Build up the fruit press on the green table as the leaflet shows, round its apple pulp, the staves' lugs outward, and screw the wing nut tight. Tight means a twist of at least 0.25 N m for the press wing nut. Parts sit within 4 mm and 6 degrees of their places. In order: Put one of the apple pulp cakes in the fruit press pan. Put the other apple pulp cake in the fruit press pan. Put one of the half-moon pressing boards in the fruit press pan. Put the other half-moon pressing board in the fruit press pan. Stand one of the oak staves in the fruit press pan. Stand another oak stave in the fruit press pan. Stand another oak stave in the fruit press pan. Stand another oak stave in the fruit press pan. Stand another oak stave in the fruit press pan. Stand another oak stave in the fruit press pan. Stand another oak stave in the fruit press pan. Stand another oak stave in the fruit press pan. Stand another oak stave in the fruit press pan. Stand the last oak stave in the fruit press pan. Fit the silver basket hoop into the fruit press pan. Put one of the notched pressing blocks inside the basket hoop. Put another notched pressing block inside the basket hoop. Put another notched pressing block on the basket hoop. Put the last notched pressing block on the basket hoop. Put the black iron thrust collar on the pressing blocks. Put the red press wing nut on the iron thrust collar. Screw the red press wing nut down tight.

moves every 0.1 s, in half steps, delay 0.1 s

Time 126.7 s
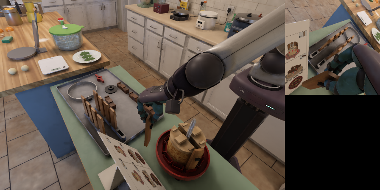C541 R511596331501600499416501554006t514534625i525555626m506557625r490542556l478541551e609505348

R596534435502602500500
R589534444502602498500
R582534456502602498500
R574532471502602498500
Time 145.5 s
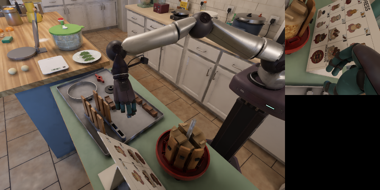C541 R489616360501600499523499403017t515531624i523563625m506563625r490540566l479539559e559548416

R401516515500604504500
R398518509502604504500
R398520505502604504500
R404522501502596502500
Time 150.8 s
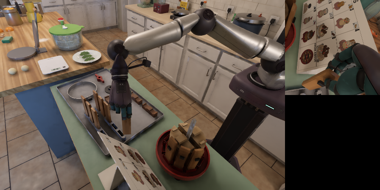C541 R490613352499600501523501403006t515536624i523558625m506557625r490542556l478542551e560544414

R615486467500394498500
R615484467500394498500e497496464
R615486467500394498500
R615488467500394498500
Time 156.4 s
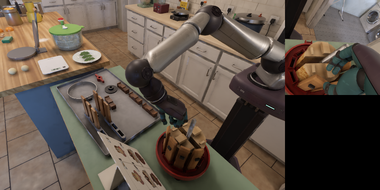C541 R529609340502600498600498493022t515528624i523565625m506566626r490540566l479540559e559539402

B500480500
B500469500
B500459500
B501451501
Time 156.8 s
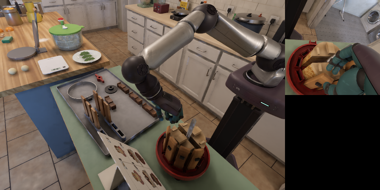C541 R525609346502600498600498493022t515528624i523565625m506566626r490540566l479540559e555539408

R500498504 B501444501
B500439500
B500436500
B500434501
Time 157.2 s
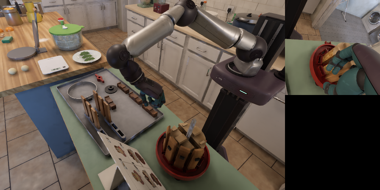C541 R510609366502600498600498493022t515528624i523565625m506566626r490540566l479540559e541539428

B501434501
B501436500
B500440500
B500445500
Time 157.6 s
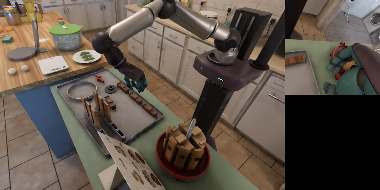C541 R493609390502600498600498493022t515528624i523565625m506566626r490540566l479540559e523539451

B500451501
B500459501
B500469500
B500479500
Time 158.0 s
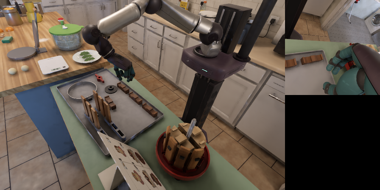C541 R480609407502600498600498493022t515528624i523565625m506566626r490540566l479540559e511539468

B500489500
hold
hold
hold
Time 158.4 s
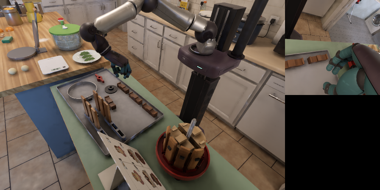C541 R477609412502600498600498493022t515528624i523565625m506566626r490540566l479540559e507539473

hold
R500500500500504500500
R497502492500520500500
R492508481500542500500
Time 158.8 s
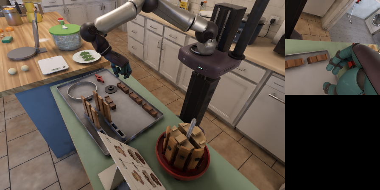C541 R477609412502600498600498492022t515528624i523565625m506566626r490540566l479540559e507539473

R485514471500566502500
R483518465500584502500
R480518462500594500500
R478518460500600500500
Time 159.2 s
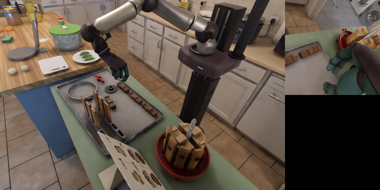C541 R475611408501600499593499463022t515528624i523565625m506566626r490540566l479540559e507539476

R478518458500602500500
R476518458500602500500
R478518458498602502500
R478520458498602502500
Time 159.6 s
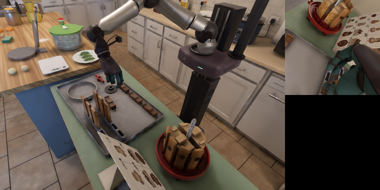C541 R471614401500600500559500419022t515528624i523565625m506566626r490540566l479540559e510535481

R478518458498602502500
R478520458500602500500
R478520458500602500500
R478520458500602500500
